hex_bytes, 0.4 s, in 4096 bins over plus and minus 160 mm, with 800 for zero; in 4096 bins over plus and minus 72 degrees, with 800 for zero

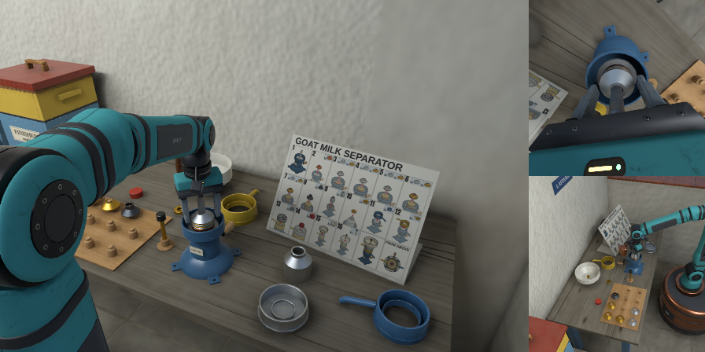R -162 575 799, 0 100 0, -93 0 -36, 67. Camera 724, 0 50 87, 100 0 0

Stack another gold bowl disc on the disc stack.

7F58076D18008008005D0
